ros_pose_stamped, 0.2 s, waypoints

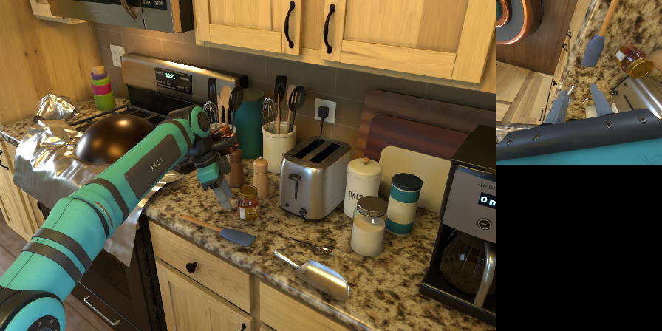R 563 91 174, 22 -29 -93, 80 60 0, 42. Camera -76 -499 752, 68 55 -48, 62 -79 -2
pose: {position: {x: 0.5631, y: 0.0908, z: 0.1745}, orientation: {x: 0.438, y: 0.880, z: -0.083, w: 0.167}}
gripper: {position: 0.0421}

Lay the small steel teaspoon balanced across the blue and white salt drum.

pose: {position: {x: 0.6060, y: 0.0400, z: 0.1428}, orientation: {x: 0.529, y: 0.815, z: -0.128, w: 0.198}}
